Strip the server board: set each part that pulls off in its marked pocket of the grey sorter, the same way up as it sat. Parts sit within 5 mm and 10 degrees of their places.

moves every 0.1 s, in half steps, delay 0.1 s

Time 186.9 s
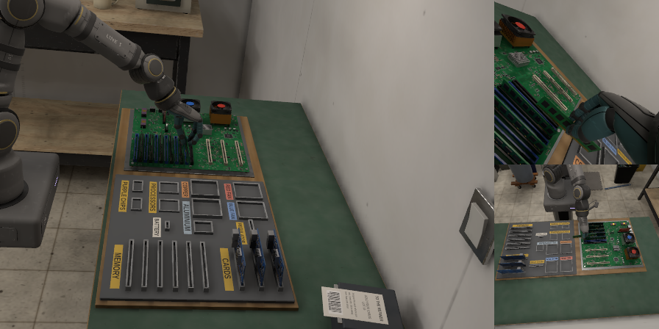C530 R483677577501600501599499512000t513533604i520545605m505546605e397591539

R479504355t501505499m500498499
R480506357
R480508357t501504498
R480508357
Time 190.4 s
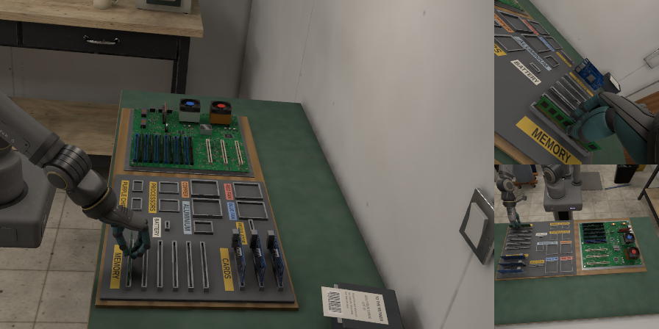C530 R467686478503600501600496504000t513533604i520545605m505546605e373600488

R502508501
R502506501
hold
hold
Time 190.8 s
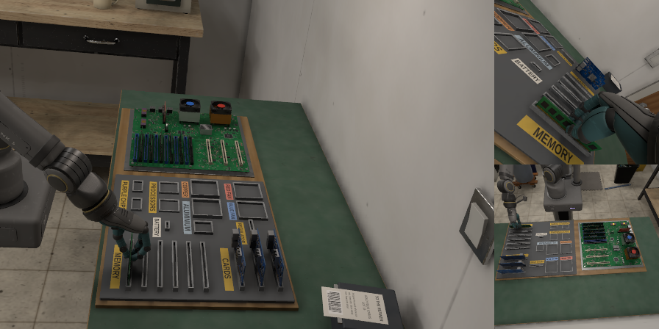C530 R467688478503600501600496504000t513533604i520545605m505546605e374601487

hold
R500504500
R500508500
R500510500
R502508501t501503499
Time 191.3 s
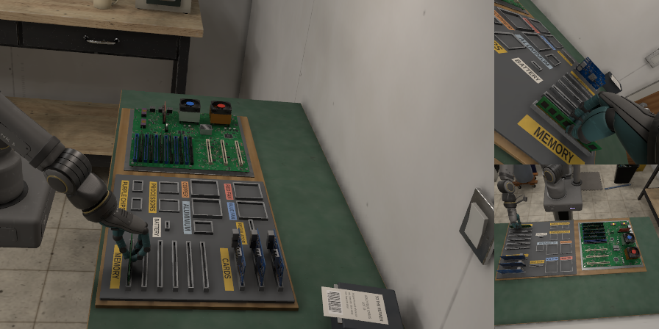C530 R467688478504600501600496504000t513533604i520545605m505546605e374601487

Rt500501500i500499500m500499500
R502502501t500499500i500501500m500501500
Rt500499500i500502500m500502500
Rt500498500i500502500m500503500
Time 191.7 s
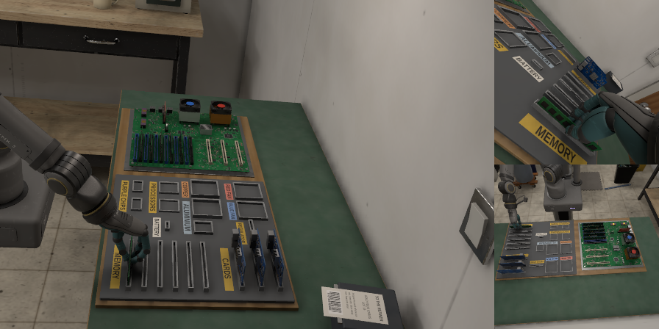C530 R467689478503600501600497504002t513532604i520545606m505547605e375601487

Rt500497500i500503500m500503500
Rt500496500i500505500m500503500
hold
hold
